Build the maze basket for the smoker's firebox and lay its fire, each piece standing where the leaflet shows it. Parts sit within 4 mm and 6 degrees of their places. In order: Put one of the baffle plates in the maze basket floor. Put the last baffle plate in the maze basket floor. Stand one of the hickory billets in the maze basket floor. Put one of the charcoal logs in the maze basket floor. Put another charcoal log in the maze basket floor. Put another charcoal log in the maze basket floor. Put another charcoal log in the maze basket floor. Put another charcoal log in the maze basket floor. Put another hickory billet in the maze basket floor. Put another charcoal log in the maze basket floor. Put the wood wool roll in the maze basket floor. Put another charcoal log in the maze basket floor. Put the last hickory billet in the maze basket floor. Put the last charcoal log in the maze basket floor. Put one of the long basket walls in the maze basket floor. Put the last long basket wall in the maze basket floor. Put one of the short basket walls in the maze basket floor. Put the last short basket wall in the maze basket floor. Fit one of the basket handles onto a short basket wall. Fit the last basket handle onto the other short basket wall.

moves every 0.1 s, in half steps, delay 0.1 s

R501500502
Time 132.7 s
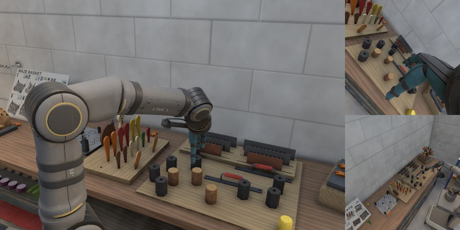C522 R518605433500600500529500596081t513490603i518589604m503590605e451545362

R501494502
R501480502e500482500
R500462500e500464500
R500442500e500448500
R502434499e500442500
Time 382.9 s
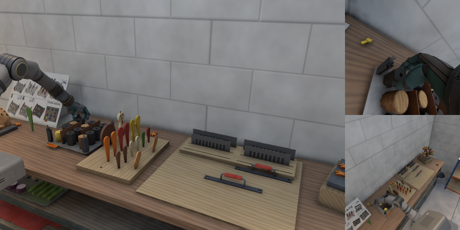C522 R379648594498600501583501556034t513516604i518562605m503563605e351560511

R502494496
hold
R502500496
R502504496
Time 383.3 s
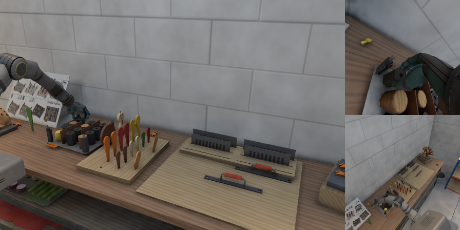C522 R379648594498600501583501556034t513516604i518562605m503562605e351559510

Rt500507499i500495499m500497499
Rt500501500i500500501m500499500
Rt500499500i500501500m500501500
Rt500499500i500502500m500502500
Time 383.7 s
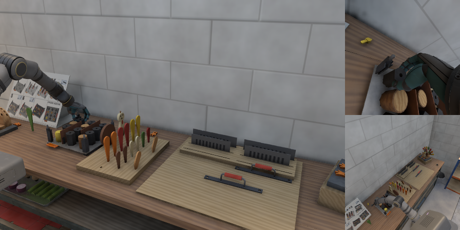C522 R379648594498600501583501556035t513515604i518562606m503562605e351559510

Rt500498500i500502500m500503500
Rt500498500i500503500m500503500
Rt500498500
hold
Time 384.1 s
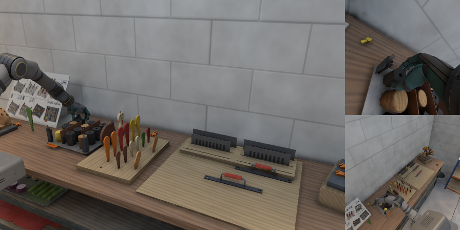C522 R379648594498600501583501556042t513512604i518566606m503567606e351559510

Ri500501500m500501500
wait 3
R500478500
R503456501500498500500
R511428510503490498500
R522416519507480493500t500503500i500496500m500497500
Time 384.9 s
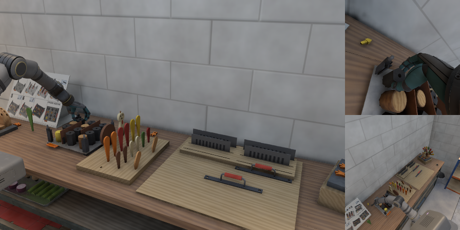C522 R380645594499600501583501556042t513512604i518566606m503567606e351557509

R542424540512468490500t500509500i500491500m500491500
R562442556515460486500t500512500i500488500m500488500
R575468569516456485500t500503499i500497499m500499499
R581484574516454485500t500507499i499495499m500498499
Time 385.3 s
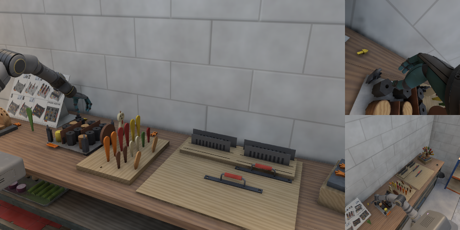C522 R386634600503600506573493568025t513520604i518557606m503558606e355557507

R578494571516454485500t500502500i500498500m500497500
R575498566518454484500
R567500557518456484500t500502500i500499500
R559500548517460486500t500504499i500496499m500499499
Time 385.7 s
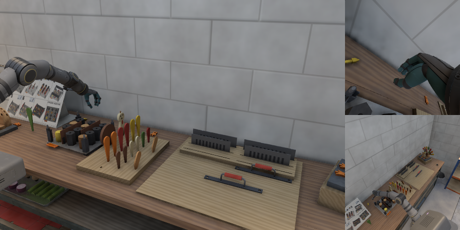C522 R396633610507599514556484581020t513523604i518555606m503556605e361565508

R542500532512470490500t500501500i500499500m500499500
R528498518t500501500i500498500m500499500
Rt500505499i500497499m500497499
Rt500500501i500501500m501500500
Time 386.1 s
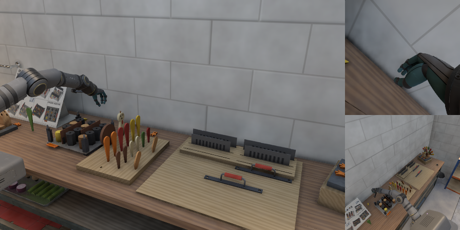C522 R403633616510597523539475589016t513525604i518552605m503554605e369575508

Rm500501500
R500500500
Rt500499500
hold
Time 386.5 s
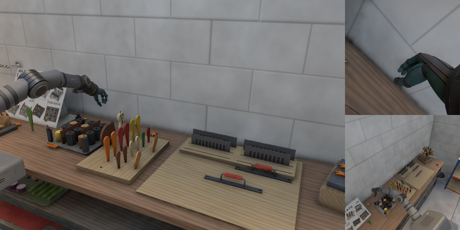C522 R404633616510597523538474589017t513525604i518554605m503554605e369575508

hold
R497500499
hold
hold
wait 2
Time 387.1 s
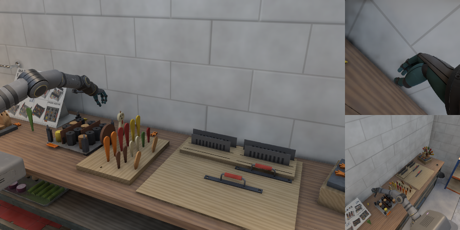C522 R403633617510597523538474589017t513525604i518554605m503554605e368575508

B500499500
B500495500
B500490500
B500484500
B500478500
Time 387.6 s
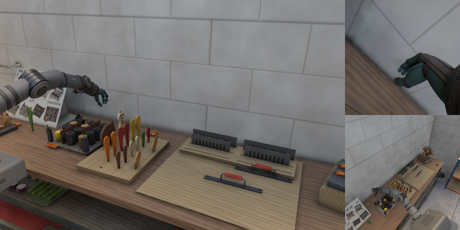C522 R406633615510597523538474589017t513525604i518554605m503554605e372575507

B500472500
B500467500
B500461501
B500456501
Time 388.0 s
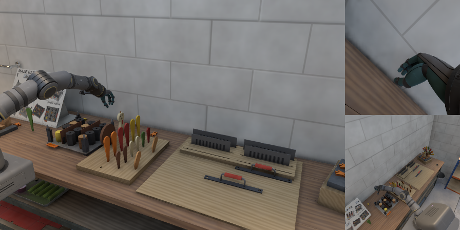C522 R418633610510597523538474589017t513525604i518554605m503554605e383575502

B500451500
B500447500
B500443500
B500439501
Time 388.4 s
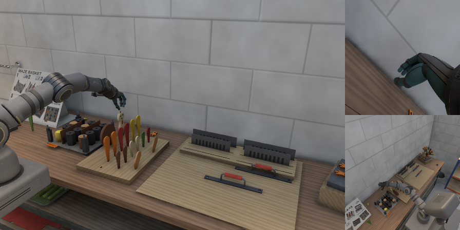C522 R436633601510597523538474589017t513525604i518554605m503554605e402575493

B500435501
B500431501
B500428500
B500425500
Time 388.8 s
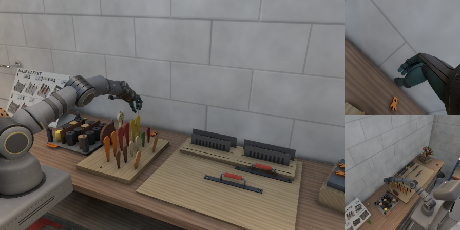C522 R461633590510597523538474589017t513525604i518554605m503554605e426575482

B500424500
B500422501
B500421501
B500419501
